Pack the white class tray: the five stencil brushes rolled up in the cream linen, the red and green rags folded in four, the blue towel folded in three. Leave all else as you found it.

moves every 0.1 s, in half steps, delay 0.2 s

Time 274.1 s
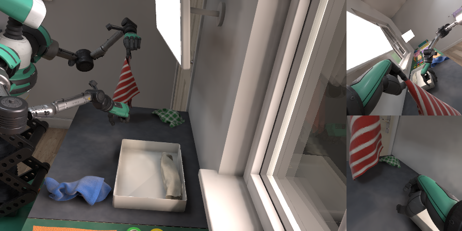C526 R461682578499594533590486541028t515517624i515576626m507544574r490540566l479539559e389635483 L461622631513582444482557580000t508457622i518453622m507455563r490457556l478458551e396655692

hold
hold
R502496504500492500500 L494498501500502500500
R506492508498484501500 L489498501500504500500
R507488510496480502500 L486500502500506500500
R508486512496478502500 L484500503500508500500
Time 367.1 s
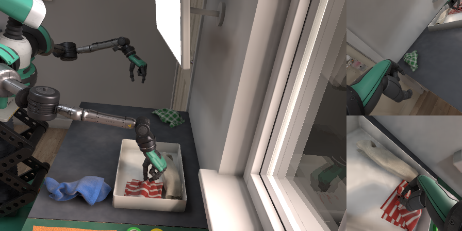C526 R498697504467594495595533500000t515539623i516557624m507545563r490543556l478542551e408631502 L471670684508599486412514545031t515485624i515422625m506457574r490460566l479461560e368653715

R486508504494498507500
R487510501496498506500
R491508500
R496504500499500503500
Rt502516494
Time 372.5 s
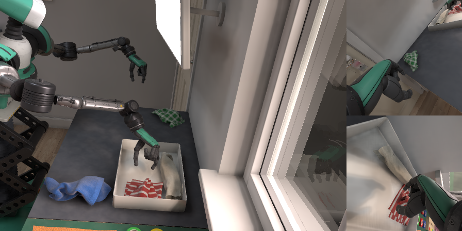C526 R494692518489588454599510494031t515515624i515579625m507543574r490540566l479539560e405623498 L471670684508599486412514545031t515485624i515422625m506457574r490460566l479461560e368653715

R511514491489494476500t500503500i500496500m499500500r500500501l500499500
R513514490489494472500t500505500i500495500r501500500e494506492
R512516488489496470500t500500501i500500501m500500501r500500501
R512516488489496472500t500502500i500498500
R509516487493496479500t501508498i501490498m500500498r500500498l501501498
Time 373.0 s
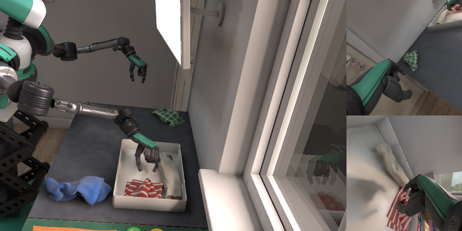C526 R497695515507584447599490498022t515521624i515573625m506543574r490540566l478539560e404625496 L471670684508599486412514545031t515485624i515422625m506457574r490460566l479461560e368653715

R509514485496498486500t500501500i500498500m500501500r500500501l500501500
R508510483t500505499i500495499m500500499r500500499l500500499
R504510480t499498501i499502501m500500501r500500501l500500501
R503508479499500498500t500501500i500498500
R503506479t500506499i500493499m500500498r500500498l501500498
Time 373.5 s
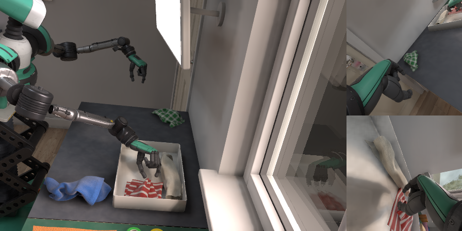C526 R501699511520580443597476501015t515526624i516568625m506543573r490540565l478539559e403628495 L471670684508599486412514545031t515485624i515422625m506457574r490460566l479461560e368653715

R502506481t500499500i500501500m500500501r500500501l501500500
R502504486t500498501r500500501l500500501
R501502493
hold
hold
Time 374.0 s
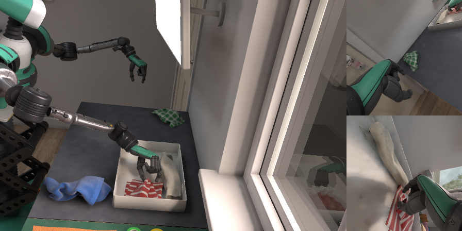C526 R501701506521579443597476501016t515525624i516569625m506543574r490540566l479539559e402629494 L471670684508599486412514545031t515485624i515422625m506457574r490460566l479461560e368653715

R501500493501504497500t500499500
R501500488500506496500t500498500i500502500
R503500488499508494500
R505498487498510492500t500497500i499502500
R506498489499510494500t500498500
R507498492500508496500t500498500i500502500
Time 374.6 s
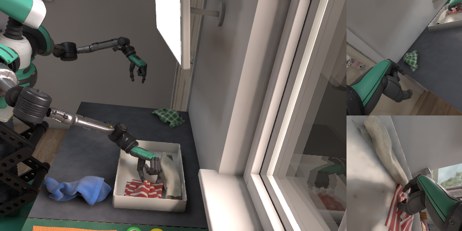C526 R502701504521579442596473497019t515523625i516571625m506543574r490540566l479539560e402630494 L471670684508599486412514545031t515485624i515422625m506457574r490460566l479461560e368653715

R512498492499506494500
R513498494499506494500t500498500i500502500
R513496494500506496500e511498515
R510496498501504497500
R505496498499502498500
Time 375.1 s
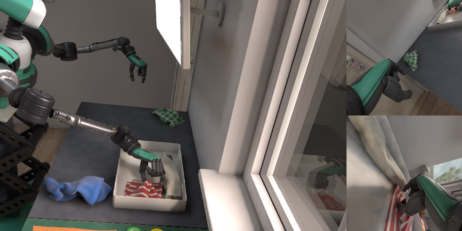C526 R505700502521577440594467490023t515521624i515573625m506543574r490540566l479539560e404632496 L471670684508599486412514545031t515485624i515422625m506457574r490460566l479461560e368653715

hold
hold
R500500500
Rt500498500i500502500
R504498500504500494500
R508496498506498489500t500498500i500502500
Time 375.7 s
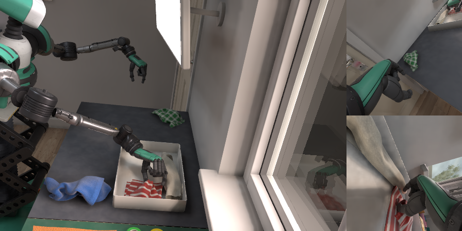C526 R506700501521577440593466488024t515520624i515574625m506543574r490540566l479539560e405632498 L471670684508599486412514545031t515485624i515422625m506457574r490460566l479461560e368653715

R510494498508496488500t500498500i500502500
R512494497509494485500t500497500i500502500
R512494497509494485500t500497500i500503500
R513494499509496487500
R513494500508496490500t500498500i500502500
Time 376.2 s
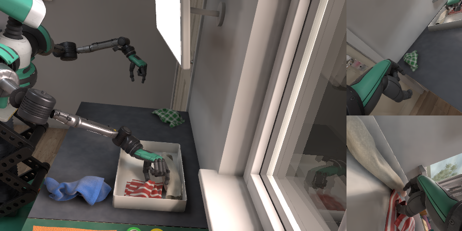C526 R509699501529578445590458489029t515516624i515577625m506543574r490540566l479539560e404633496 L471670684508599486412514545031t515485624i515422625m506457574r490460566l479461560e368653715

R513494500508494490500t500498500i500502500
R513494500507494492500i500502500
R513494500507494492500t501498500i500502500
R512494501507496492500
R509496500506496495500i500501500
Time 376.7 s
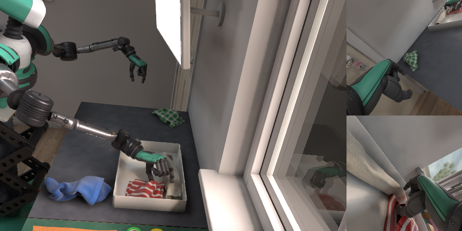C526 R513698501539579452586450489034t514513624i515581625m506543574r490540566l479539560e402634495 L471670684508599486412514545031t515485624i515422625m506457574r490460566l479461560e368653715

R504496500503498497500t500499500
R502498499
hold
hold
R499498512502504499500
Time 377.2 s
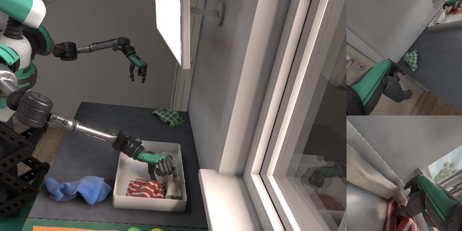C526 R515697501544579457584447489036t515511625i515582625m506543574r490540566l479539560e402634495 L471670684508599486412514545031t515485624i515422625m506457574r490460566l479461560e368653715

R496496520503508501500
R497496521504510500500
R497496517504512498500i500501500
R495498509504516498500e514496516
R495498502504518500500t500499500
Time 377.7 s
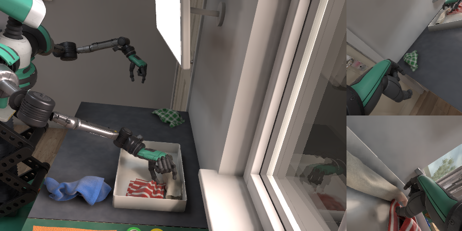C526 R515696505542580456583447483036t515511625i515582625m506543574r490540566l479539560e403635496 L471670684508599486412514545031t515485624i515422625m506457574r490460566l479461560e368653715

R496496500505520502500
R492498497505522502500i500501500
R490498498505524502500
R489498496505526502500t500499500
R490498498507526501500
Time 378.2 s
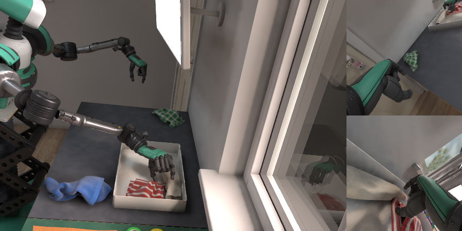C526 R513696505533582453579449466037t515511625i515583625m506543574r490540566l479539560e406635500 L471670684508599486412514545031t515485624i515422625m506457574r490460566l479461560e368653715

R491498495507528501500i500501500
R491498495507528501500
R490500493507526501500
R490500493507528501500
R490500492506530499500
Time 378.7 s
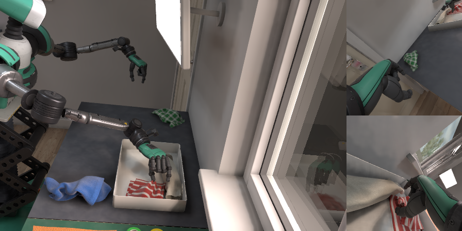C526 R510696504520585452568452444039t515510625i515584625m506543574r490540566l479539560e410636506 L471670684508599486412514545031t515485624i515422625m506457574r490460566l479461560e368653715

R490504492505530498500
R491506489507532497500
R492506486507532497500e516504539
R490504487505530498500e513504538
R491504491505526498500e509508535
